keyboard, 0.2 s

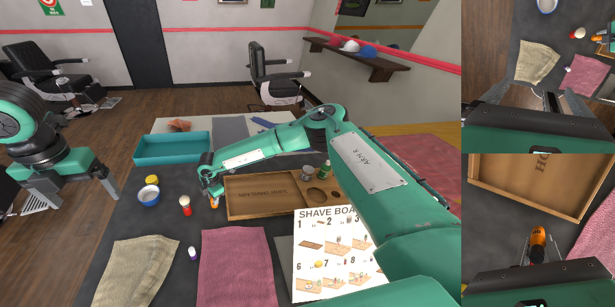R -72 637 433, 1 100 1, 60 0 -80, 29. L -316 329 227, 1 100 0, 98 0 19, 110. Base. Head -11 41. Camera 699, 0 66 75, 100 0 0

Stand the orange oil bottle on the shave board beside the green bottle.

R> d23 r25 w6 x29
